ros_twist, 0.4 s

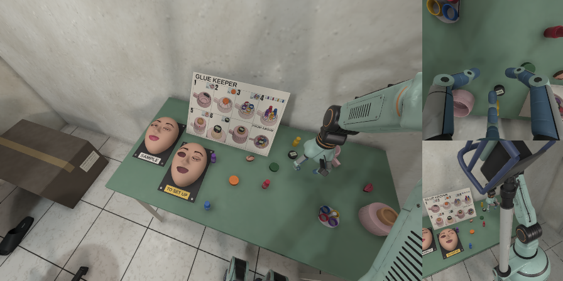R 455 -16 97, -1 -5 -100, 44 90 -5, 53, tips 0 -34 147, 30 17 147, -30 17 147. Base. Camera 42 233 707, 55 18 -82, 31 -95 0

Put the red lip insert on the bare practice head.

twist: {linear: {x: 0.029, y: -0.231, z: -0.010}, angular: {x: 0.04, y: -0.01, z: -0.15}}
gripper: {position: 0.053}
thumb: {thumb_x: 0.000, thumb_y: 0.000, thumb_z: 0.000}
index: {index_x: 0.000, index_y: 0.000, index_z: 0.000}
middle: {middle_x: 0.000, middle_y: 0.000, middle_z: 0.000}
cmd_vel: {linear: {x: 0.000, y: 0.000}, angular: {z: 0.000}}
